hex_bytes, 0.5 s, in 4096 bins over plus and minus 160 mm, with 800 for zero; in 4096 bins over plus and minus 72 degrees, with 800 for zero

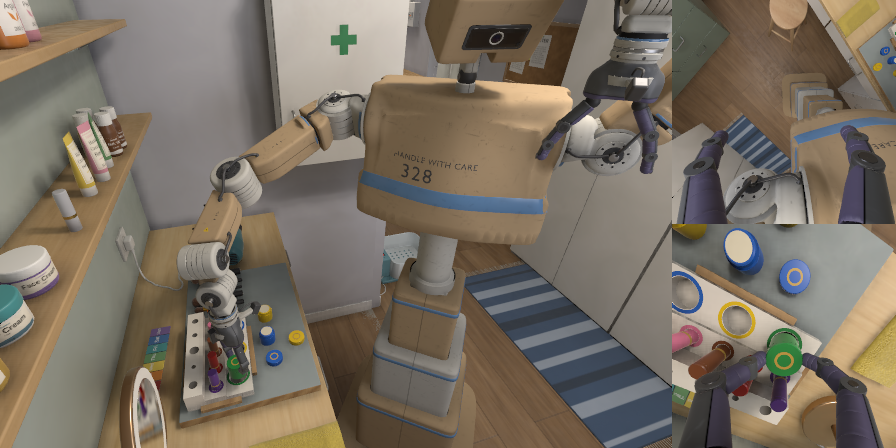R -243 741 554, 0 100 2, 68 1 -73, 36, tips 0 -27 146, 0 26 146. L 418 233 557, 0 100 0, -93 0 38, 126, tips 0 75 146, 0 -74 147. Base. Camera 1620, 0 54 84, 100 1 0

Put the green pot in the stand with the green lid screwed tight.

7FA80D81B7F88017FCD4C8008008008008008007F88057FE800800800000800800800800800800800800800
